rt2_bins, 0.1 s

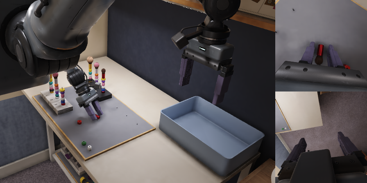R 344 -408 485, 0 0 -100, 0 -100 0, 94. L 418 190 29, 22 -54 -81, -93 -38 0, 38. Base. Camera -151 -746 792, 57 66 -49, 78 -62 7

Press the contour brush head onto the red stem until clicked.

0 128 128 128 128 128 128 0 128 128 128 128 128 128 255 128 128 128
